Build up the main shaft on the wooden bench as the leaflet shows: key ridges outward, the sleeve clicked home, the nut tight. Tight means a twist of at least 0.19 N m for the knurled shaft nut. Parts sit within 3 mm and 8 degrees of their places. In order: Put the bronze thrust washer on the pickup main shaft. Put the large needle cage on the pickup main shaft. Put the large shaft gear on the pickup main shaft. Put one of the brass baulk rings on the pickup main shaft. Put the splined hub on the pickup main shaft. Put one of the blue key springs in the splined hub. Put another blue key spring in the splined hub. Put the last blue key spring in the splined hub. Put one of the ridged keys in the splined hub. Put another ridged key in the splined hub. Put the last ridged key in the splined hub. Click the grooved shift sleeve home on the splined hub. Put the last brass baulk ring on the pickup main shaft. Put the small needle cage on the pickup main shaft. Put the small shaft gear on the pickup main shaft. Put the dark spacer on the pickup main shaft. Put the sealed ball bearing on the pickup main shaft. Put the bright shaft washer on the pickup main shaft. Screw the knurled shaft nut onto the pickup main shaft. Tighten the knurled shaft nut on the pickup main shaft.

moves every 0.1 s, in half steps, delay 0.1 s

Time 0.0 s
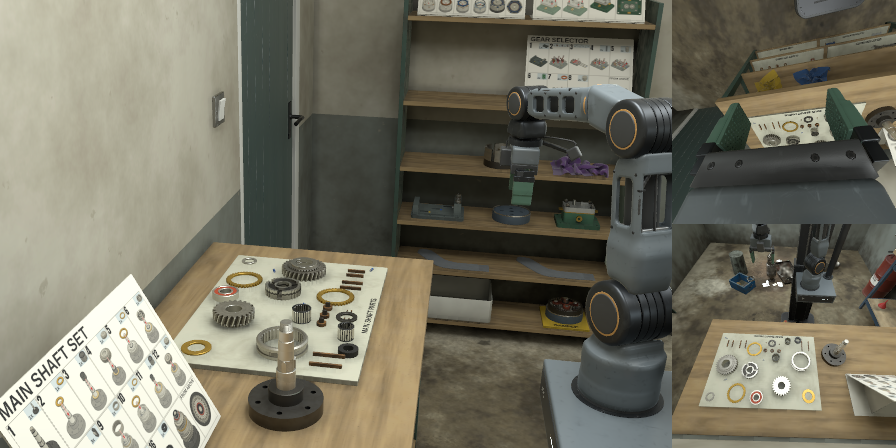C519 R600622643500600500484500401094e628566564

hold
B500500503
B500500509
B500500520
B500500530
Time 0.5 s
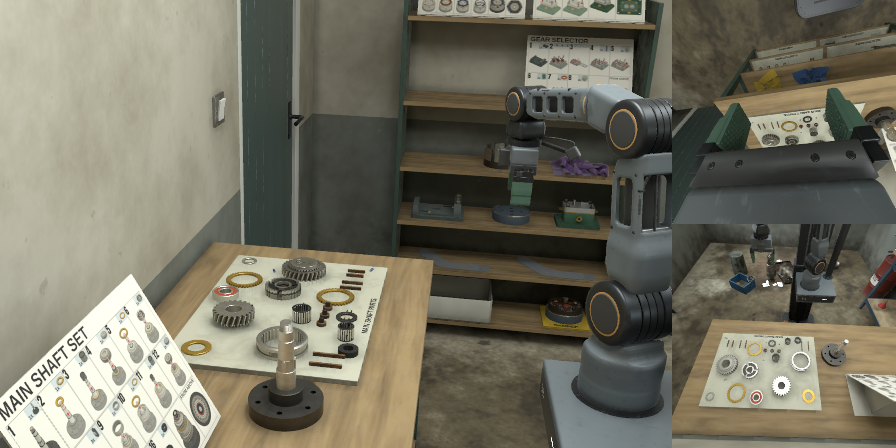C519 R599622643500600500486500401094e628566564

B500500540
R497500499 B500500548
B500500557
B500500564
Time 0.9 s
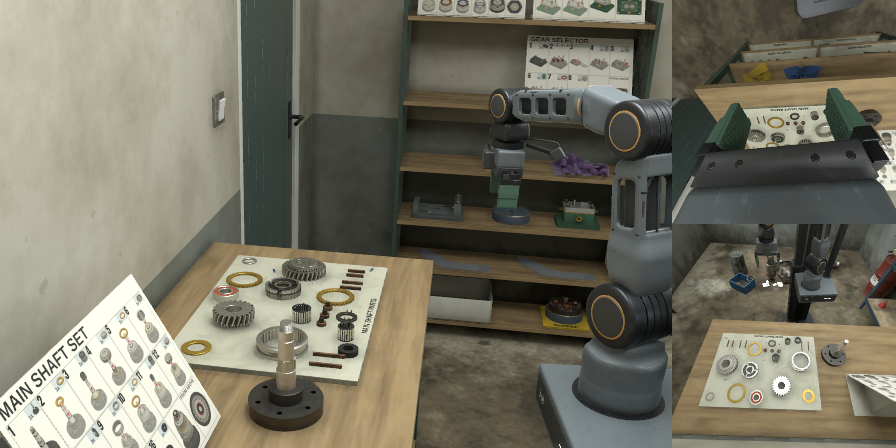C519 R588622636500600500498500400094e627566562

B500500570
B500500575
B500500580
B500500583
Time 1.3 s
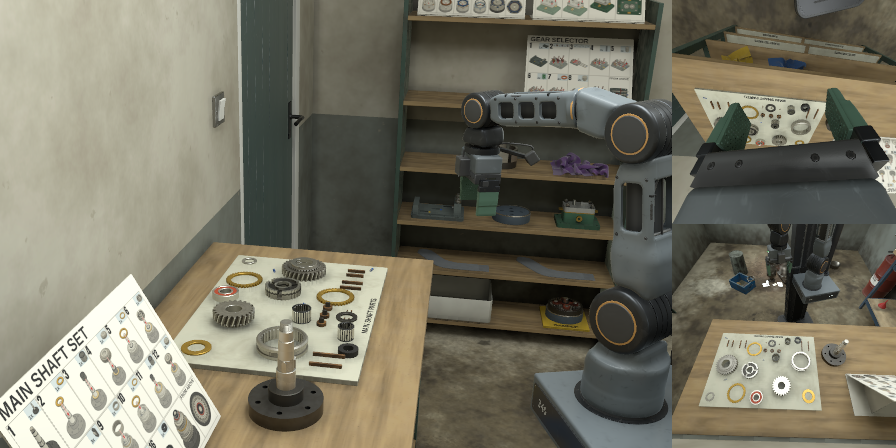C519 R573622623500600500518500402094e626566558

B500500585
B500500586
B500500585
B500500583
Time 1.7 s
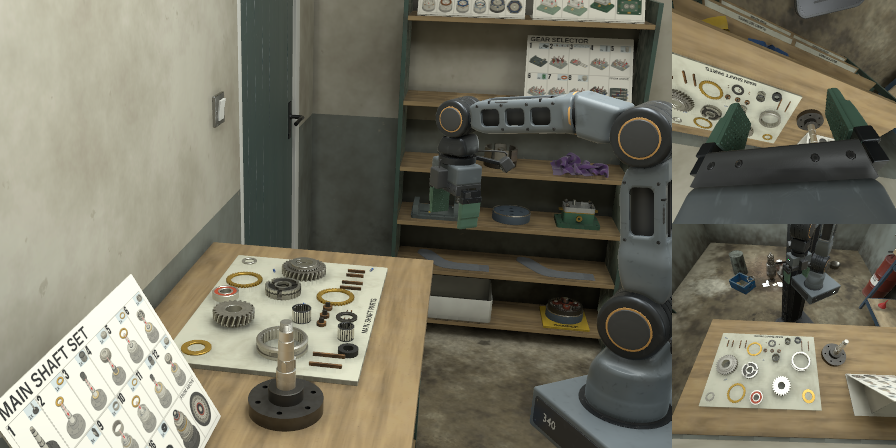C519 R558622603500600500541500409094e625566553

B500500581
B500500577
B500500571
B500500565
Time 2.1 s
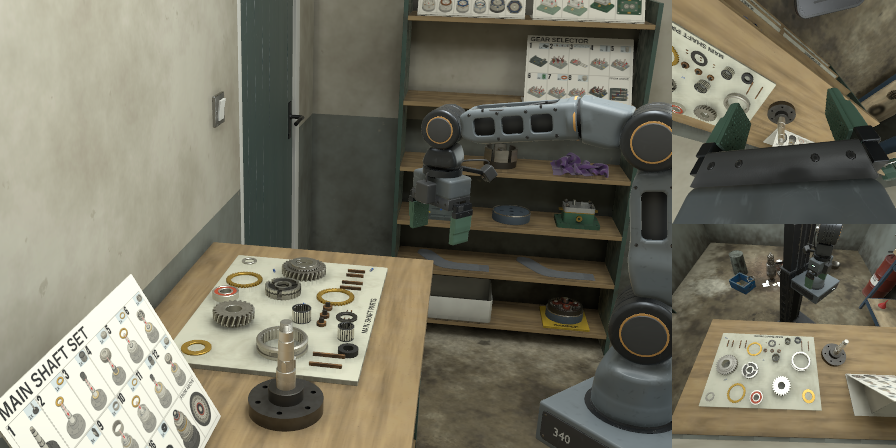C519 R550622582500600500561500421094e626566549

B500500558
B500500550
B500500540
B500500531
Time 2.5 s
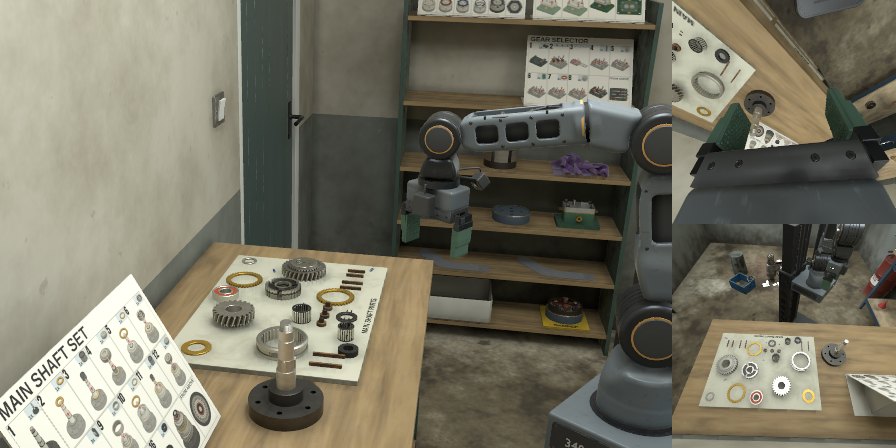C519 R546622566500600500573500432094e627566545

B500500521
R501500502 B500500512
B497500504
B488500500
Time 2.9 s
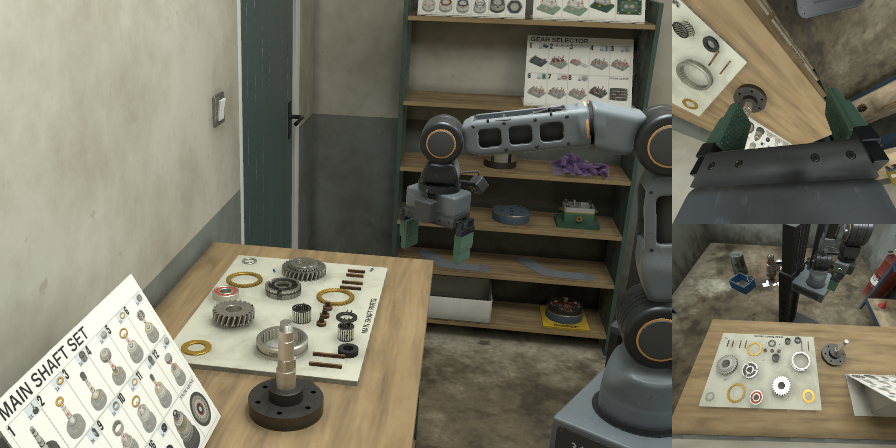C519 R546622561500600500577500436094e628566544

B476500499
B463500499
B452500500
B443500500
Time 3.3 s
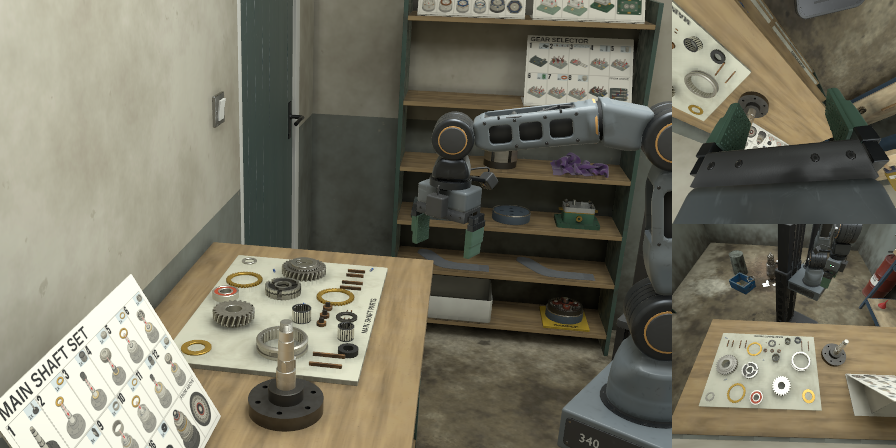C519 R553622569500600500577500436094e634566551

B437500500
B434500500
B433500500
B435500500
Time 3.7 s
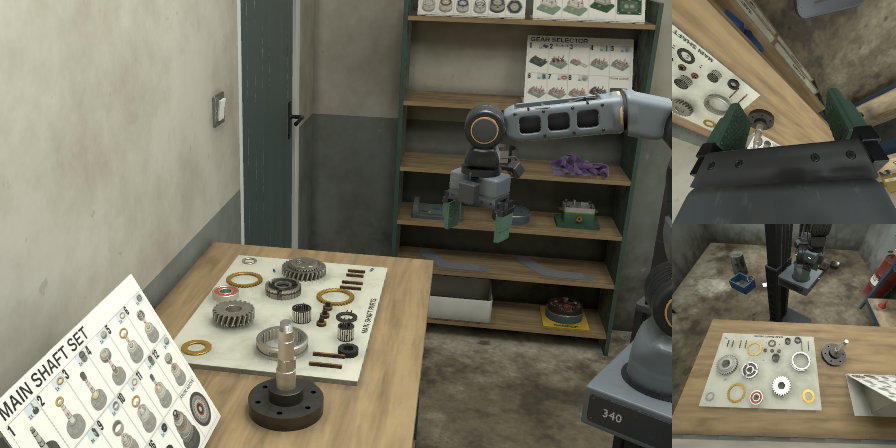C519 R570622590500600500577500436094e650566570

B440500500
B448500500
B459500500
B471500500
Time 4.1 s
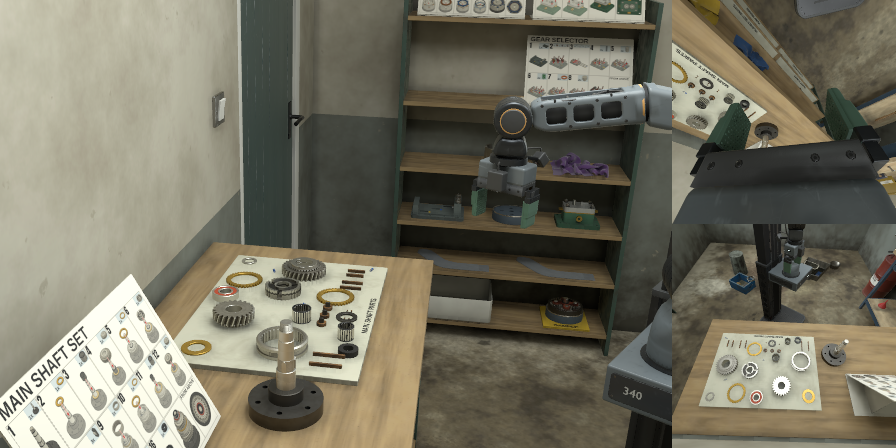C519 R585622608500600500577500436094e666566589

B484500500
B494500498
B500500491
B501500481
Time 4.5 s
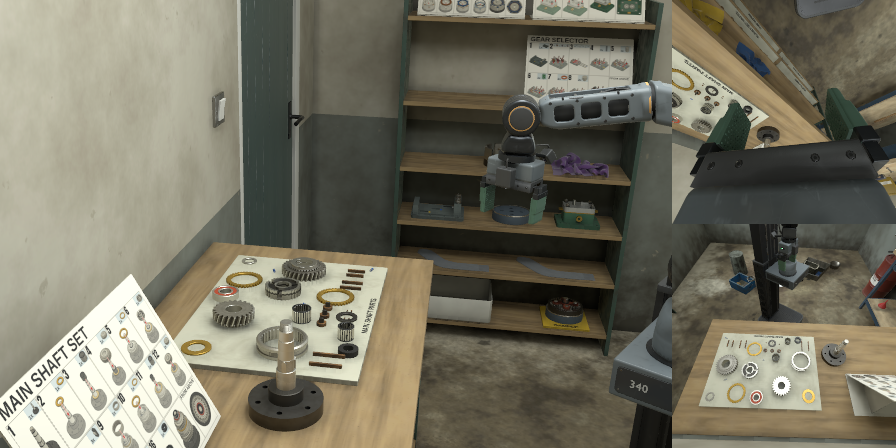C519 R589622613500600500576500435094e671566596

B500500470
R499500503 B500500461
B500500452
B500500444
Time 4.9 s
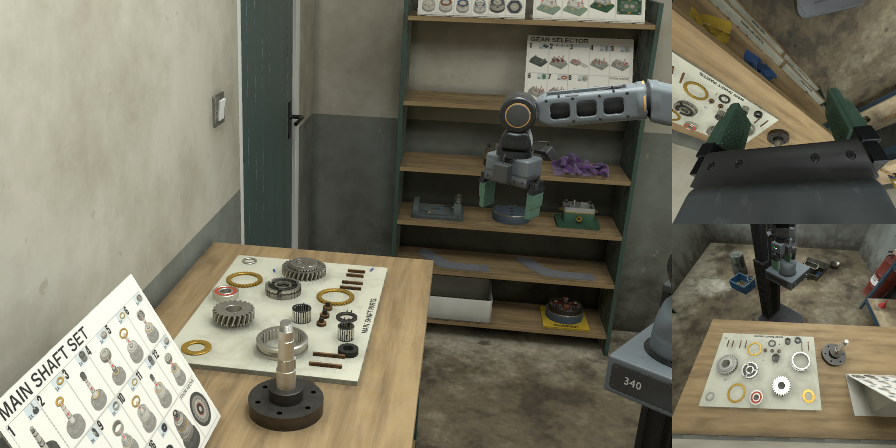C519 R590622622500600500570500429094e670566597

R501500502 B500500437
B500500431
B500500425
B500500420
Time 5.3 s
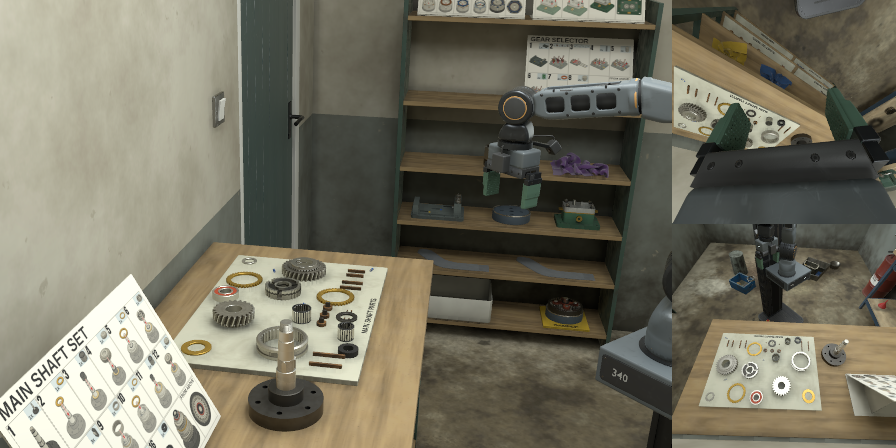C519 R595622640500600500556500417094e669566601

B500500417
B500500415
B500500414
B500500415
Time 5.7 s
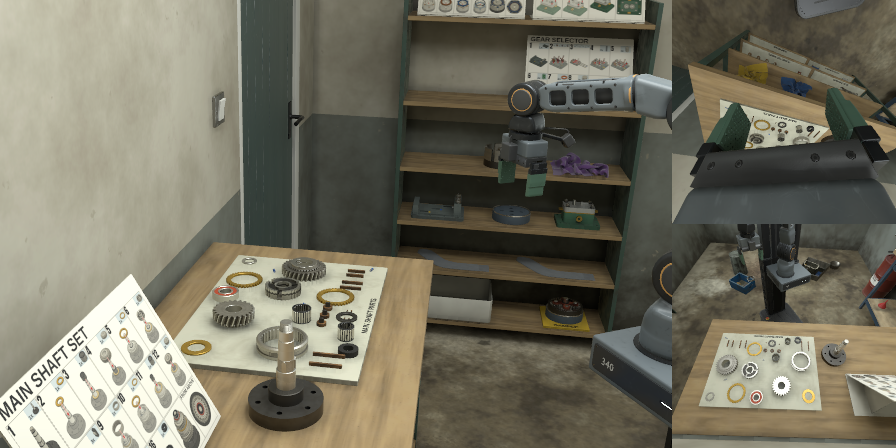C519 R606622662500600500535500406094e668566605

B500500417
B500500419
B500500423
B500500429
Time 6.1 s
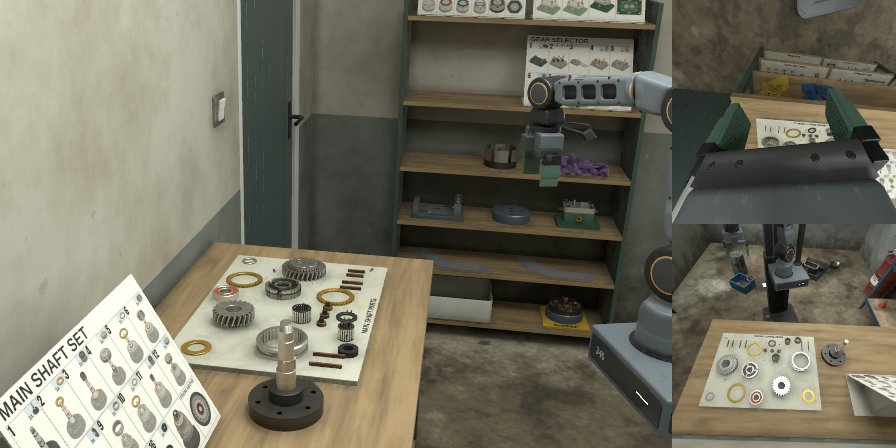C519 R621622680500600500511500401094e669566610

B500500436
B500500443
B500500451
B500500460
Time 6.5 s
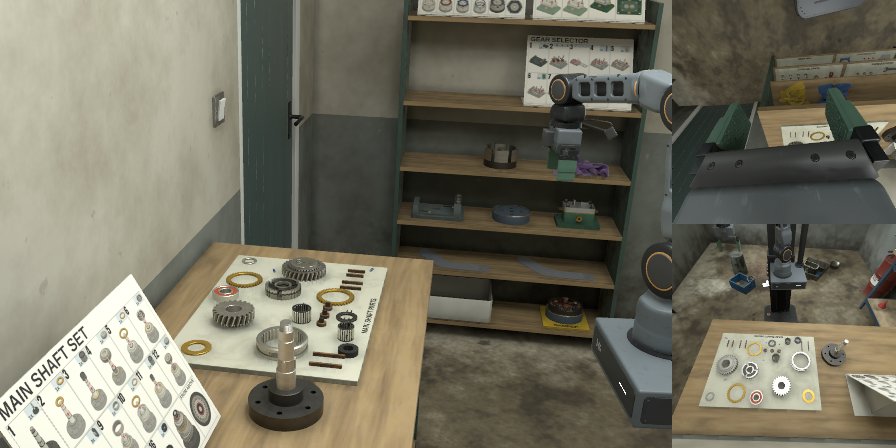C519 R636622691500600500493500400094e670566614

R499500498 B500500469
B500500479
B500500489
R497500499 B504500497
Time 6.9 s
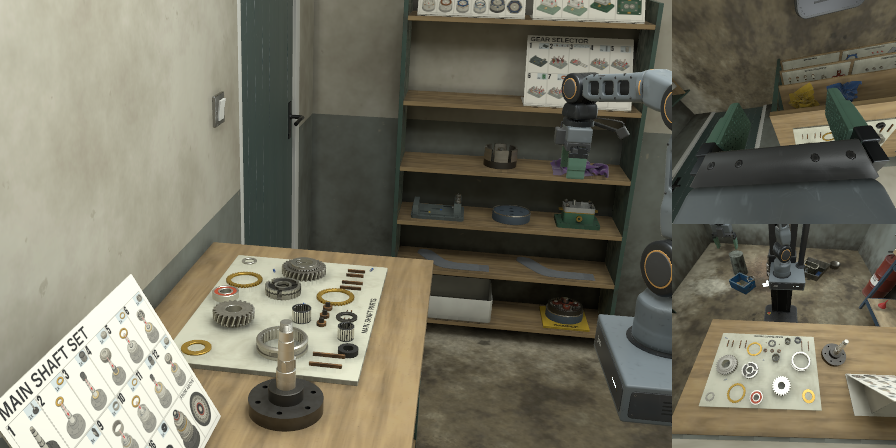C519 R643622695500600500485500401094e671566616

B513500501
B525500501
R496500501 B537500501
B548500501
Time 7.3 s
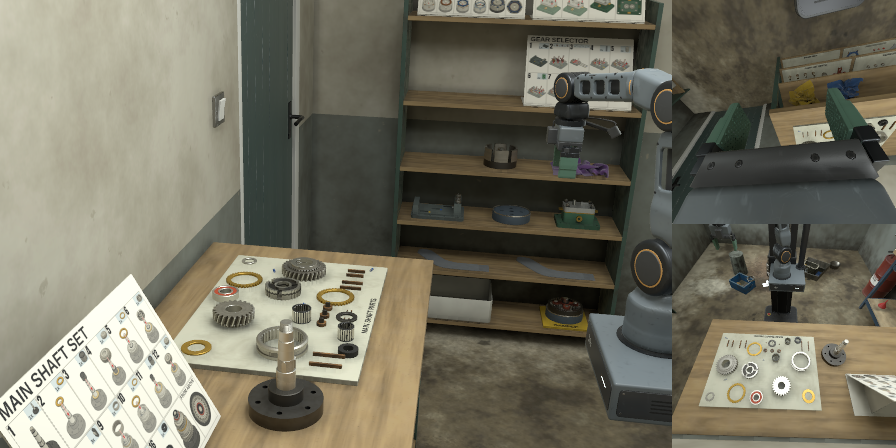C519 R636622695500600500485500401094e666566616

B557500501
B563500500
B566500500
B567500501
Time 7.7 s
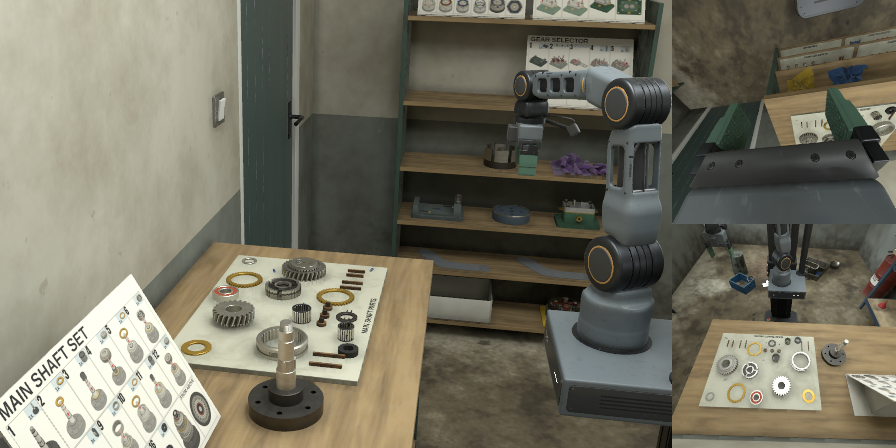C519 R612622699500600500485500401094e644566620

B565501501
B560500501
B552500499
B543500499
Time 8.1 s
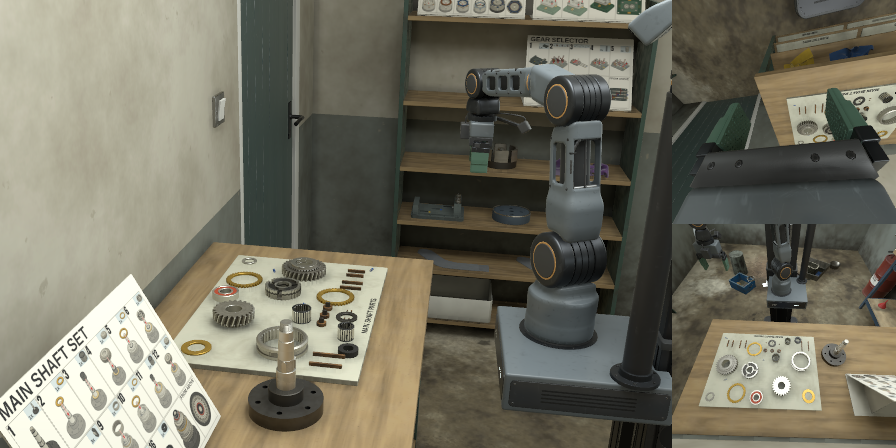C519 R586622703500600500485500401094e618566623

B532500501
B519500500
hold
hold
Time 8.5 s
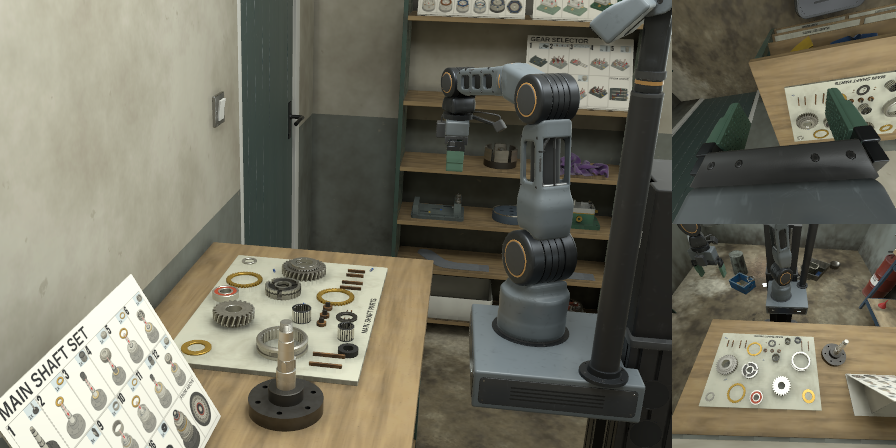C519 R574622704500600500485500401094e604566626

hold
hold
R497486499500500500480
R491472493
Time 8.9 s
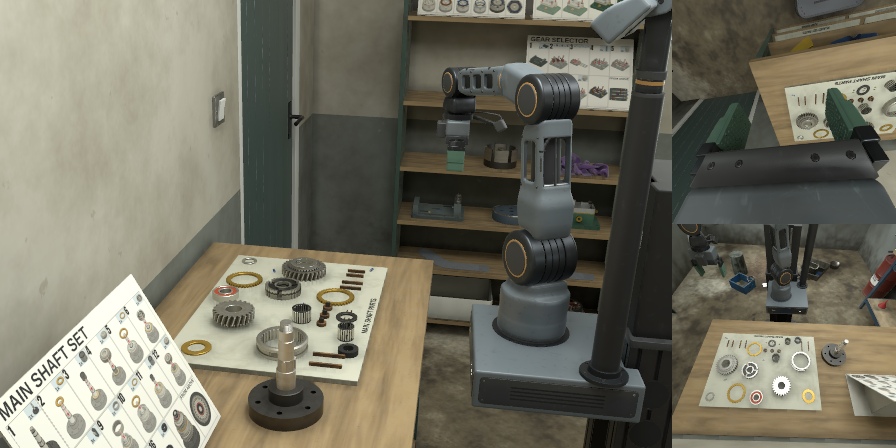C519 R575622704500600500485500401094e604566625

R463470472500502500500
R433478452499504498500
R411494435498510494500
R399508426499516492500
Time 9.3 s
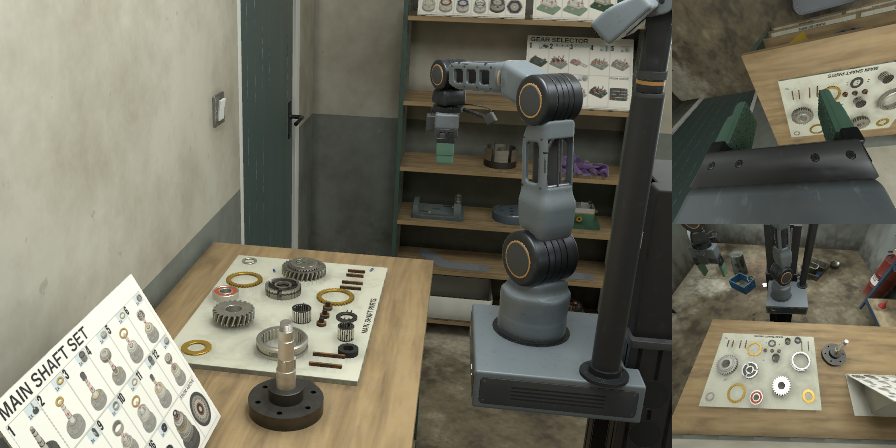C519 R565616697501600500483500401074e604566623

R398520423498524490500
R399526422495530487500
R400532424492536486500
R401534426491542484500
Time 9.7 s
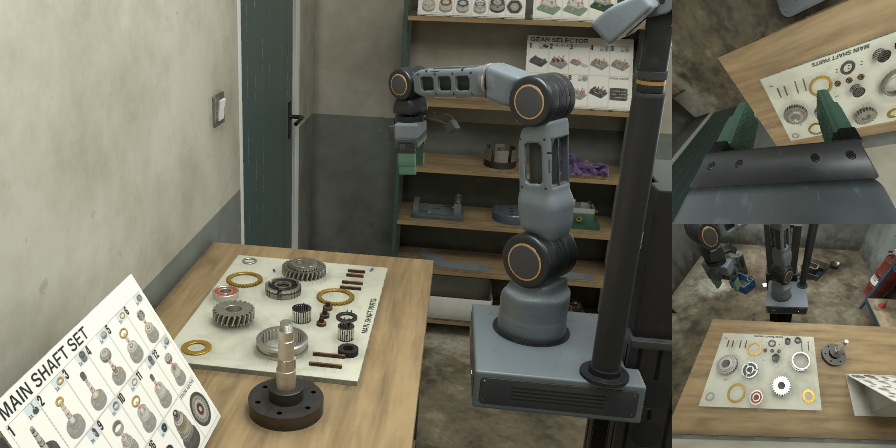C519 R544620682510599497466500406074e600566624

R403536425489546483500
R402538423486550482500
R402540423484554481500
R402542423482556481500
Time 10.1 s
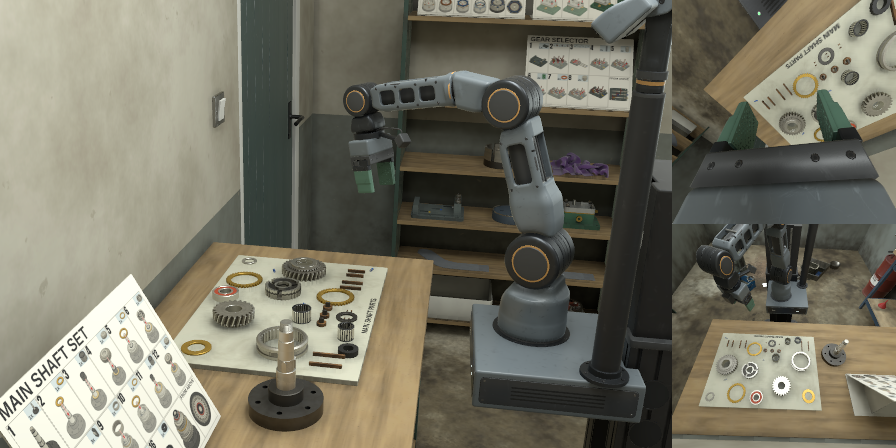C519 R524627667519597484437500423074e588569630

R402542423478558483500
R401544421474558484500
R399544422473560487500
R399546422474560489500
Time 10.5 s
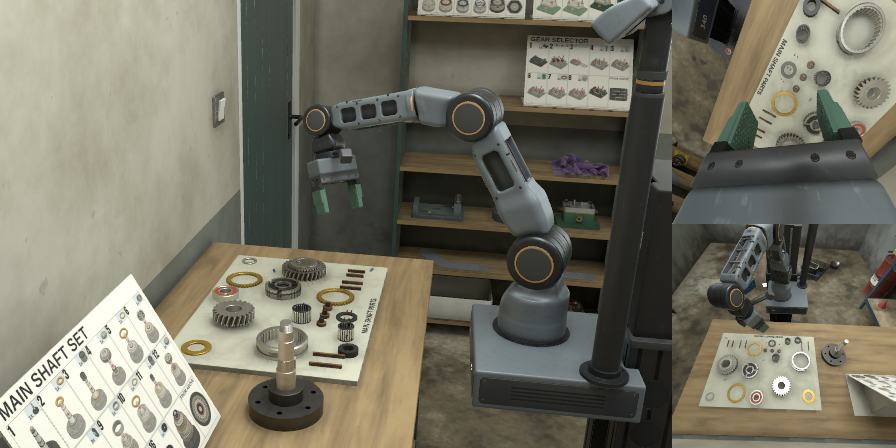C519 R504636651520590461411500454074e571576634

R398546425474560493500
R397548425473560496500
R395548426472558500500
R395548426473554502500
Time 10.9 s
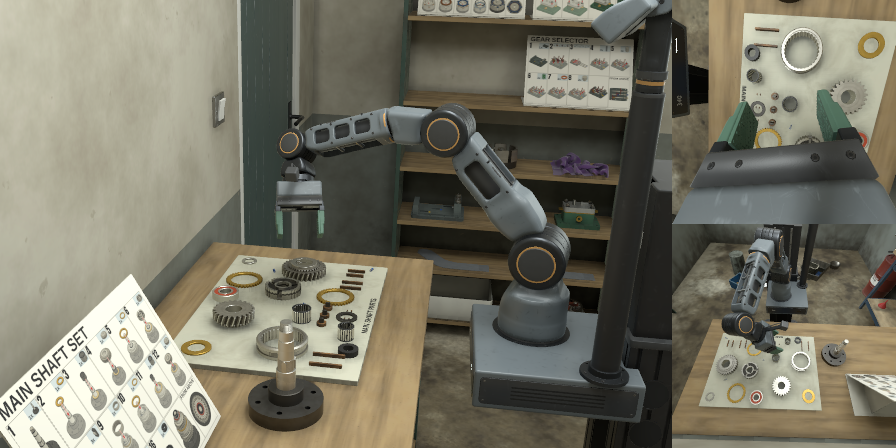C519 R482645635504580440400501494074e558585636

R395550428475550503500
R395554428478548505500
R396558430481544506500
R397558432483538507500
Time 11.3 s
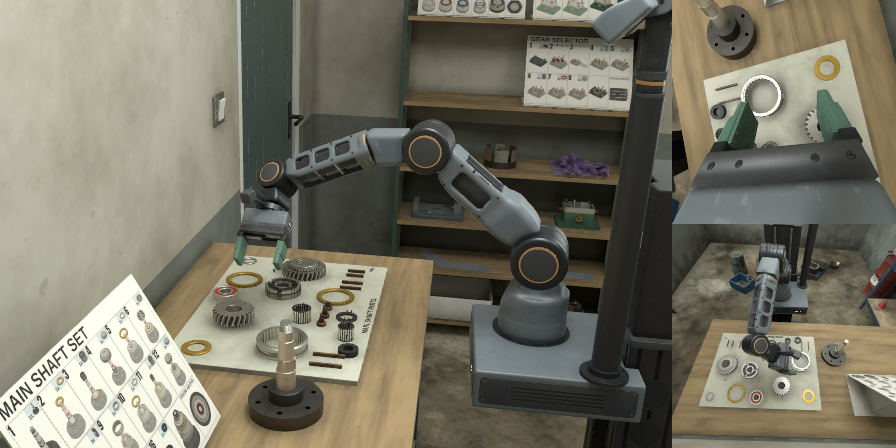C519 R461656620480569431404501528074e549593634

R400562435488530507500
R404566438490524506500
R415570444493516505500
R432568454497510503500
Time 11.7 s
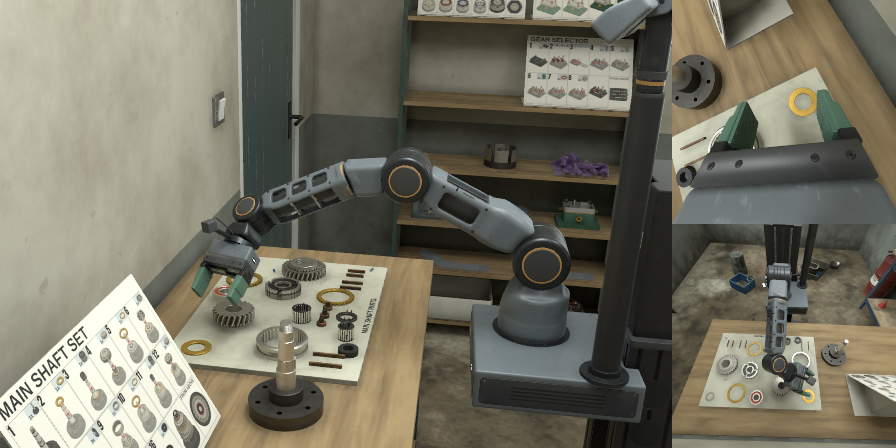C519 R441668606465563430411501546074e538607629

R456556472
R478538489
R493522499
hold
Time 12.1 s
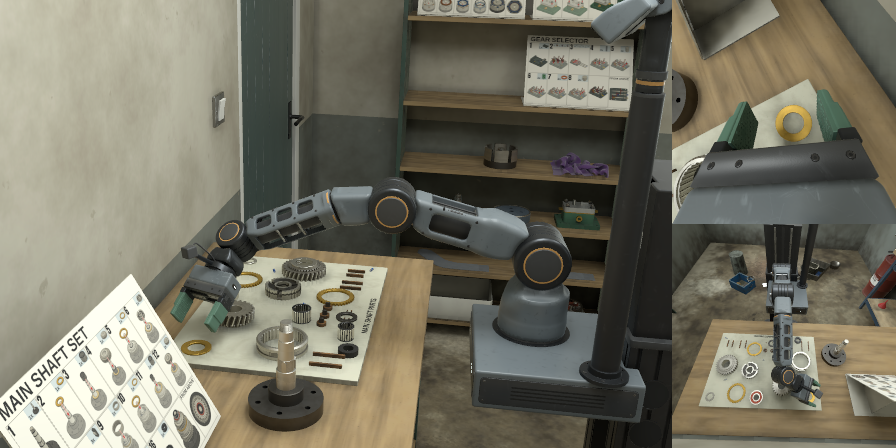C519 R433678601463562431412500548074e532622626

R498504501
hold
hold
hold
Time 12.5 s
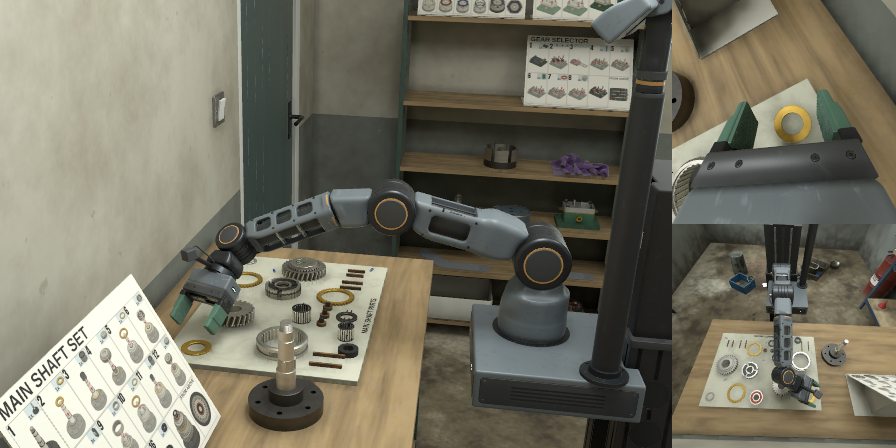C519 R432679601462562431412500548074e531623626

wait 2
R501510502
R501522502
R498540505
R497548508
R499542507
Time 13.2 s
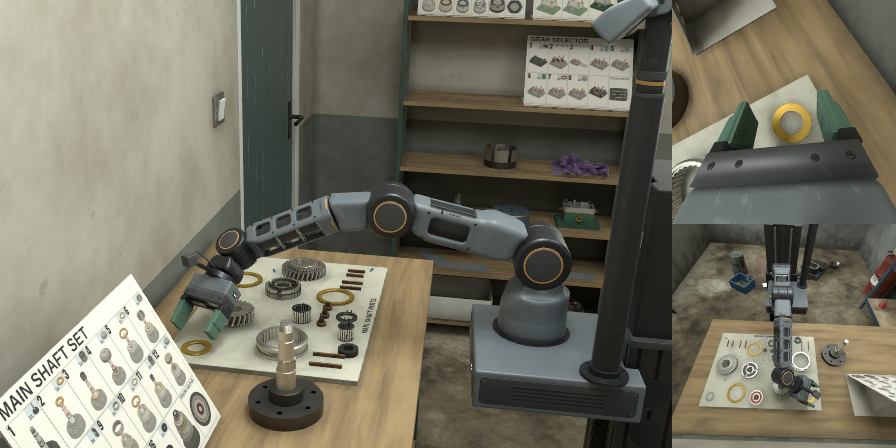C519 R432683601462562431412500548074e531626626

R499524503
R500510500
R502508499
hold
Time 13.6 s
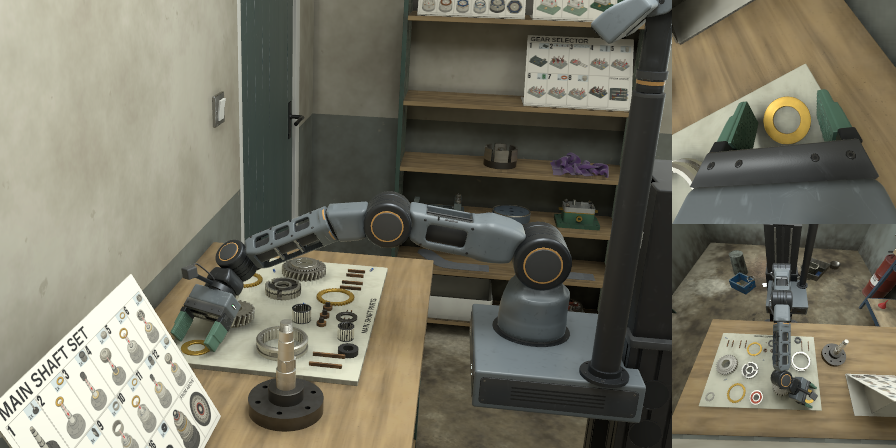C519 R432689602462562431412500548074e530630627

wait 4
R500500500500500500460
R500500500500500500460
R500500500500500500460
hold
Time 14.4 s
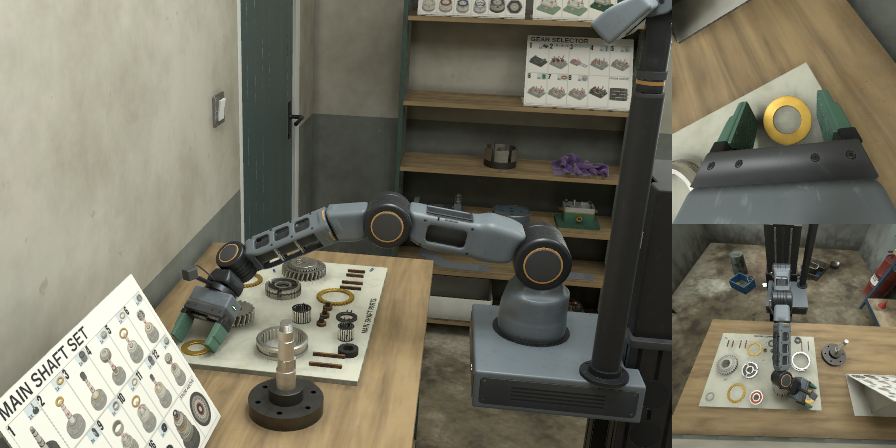C519 R432690602462562431412500548074e530630627

hold
R500500500500500500460
R500500500500500500490
R500500500500500500490
R500492500500500500490
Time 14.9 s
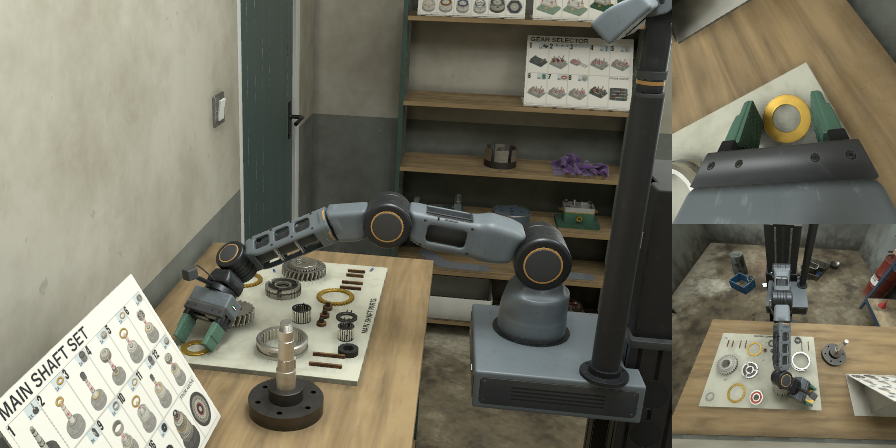C519 R432690602462562431412500548061e530630627

R500478500
R505452496
R513422488500498500500
R524400473500494500500
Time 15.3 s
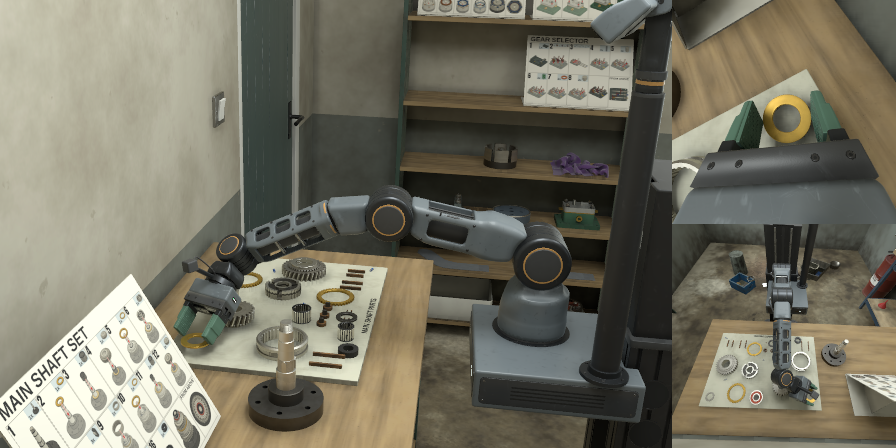C519 R433683602462562431412500548061e531626626

R541394458500490500500
R555398443500486500500
R566404434500482500500
R574414427499478498500
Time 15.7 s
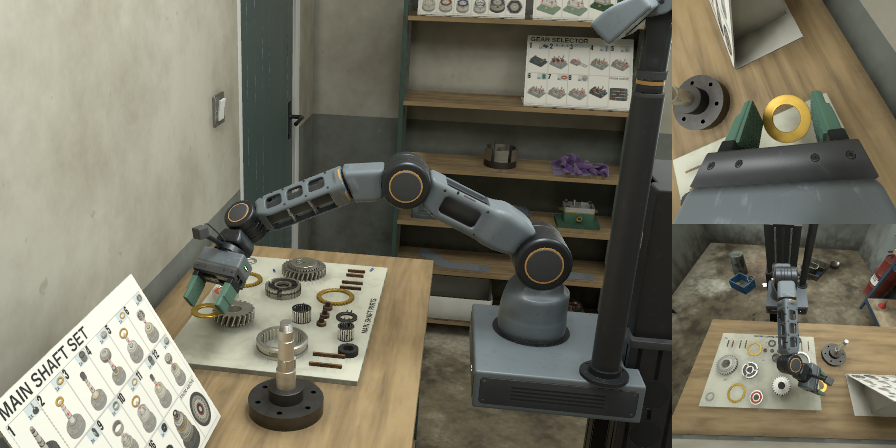C519 R442662592467562429409499542061e537608623

R579422423499478498500
R582432420500478500500
R585438416500478500500
R588446413499480498500
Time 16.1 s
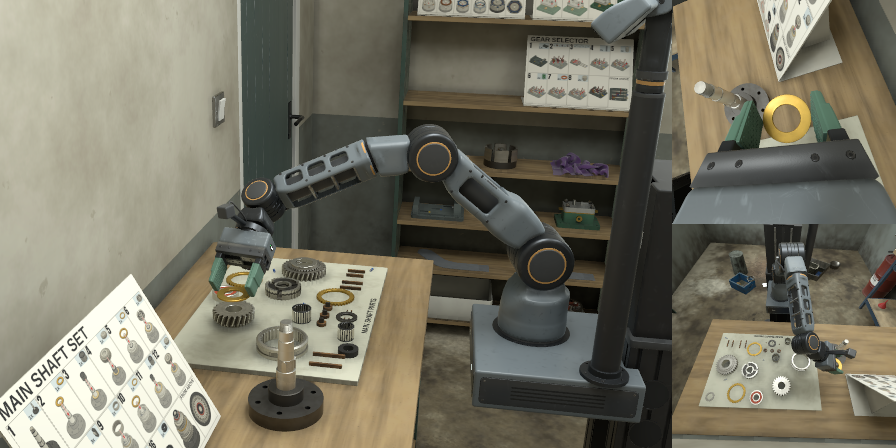C519 R458647576478562424404500528061e548592617

R591454411499482498500
R588472413500486500500
R580492420500492500500
R560512439500496500500
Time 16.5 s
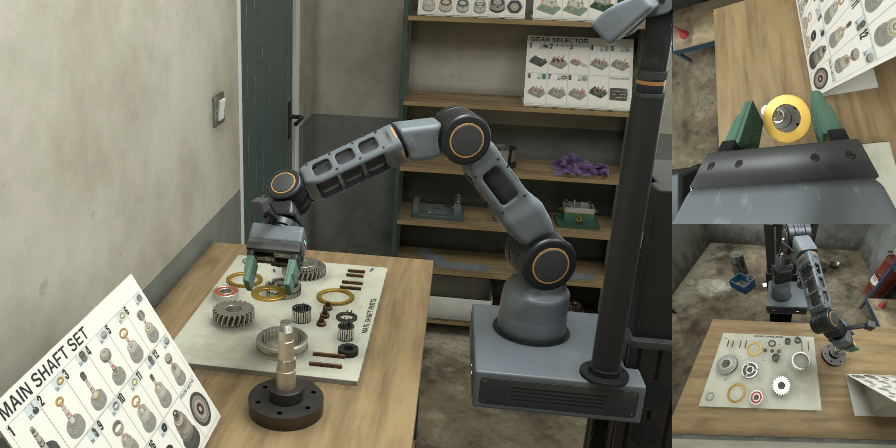C519 R476639558486562422401500517061e560581610

R532522468
R511522489
R502514499
R502506499
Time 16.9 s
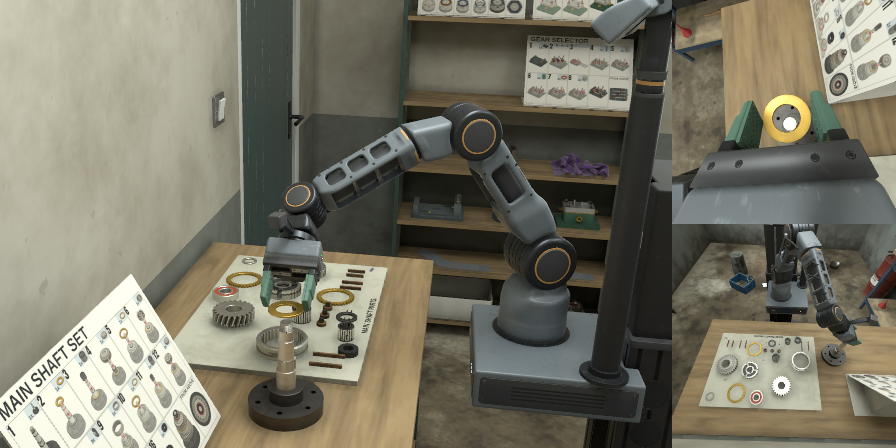C519 R482643552487562422401500516061e564579608

hold
hold
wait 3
R501510502
R500524504
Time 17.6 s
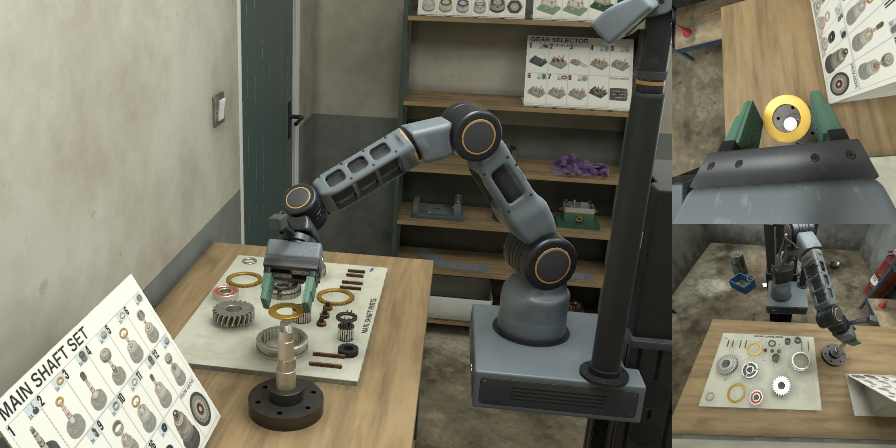C519 R482644551487562422401500516061e564579607

R499548509
R498564512
R499570509
R500564504
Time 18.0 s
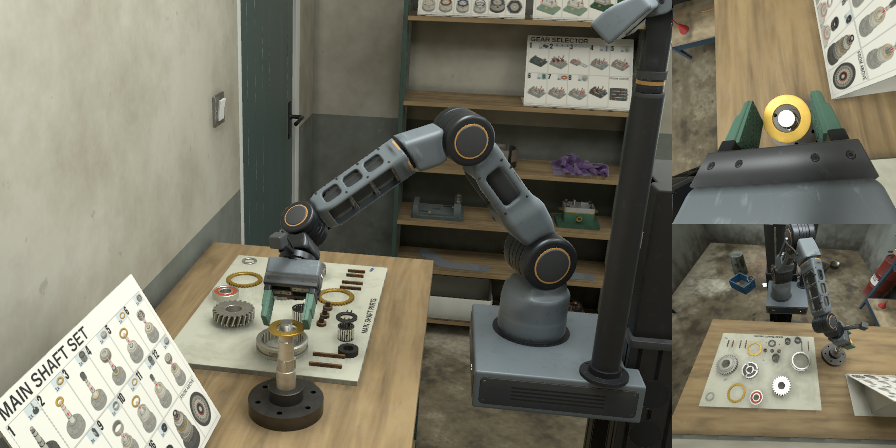C519 R482654553487561422401500516061e561581607

R500546500
R500526500
R500510500
hold
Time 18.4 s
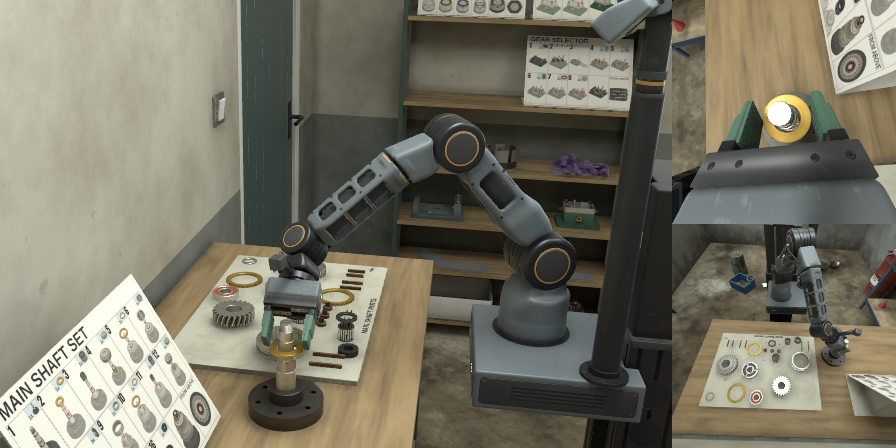C519 R482663553487562422401500516061e557584607

hold
R500500500
R500500500500498500500
hold
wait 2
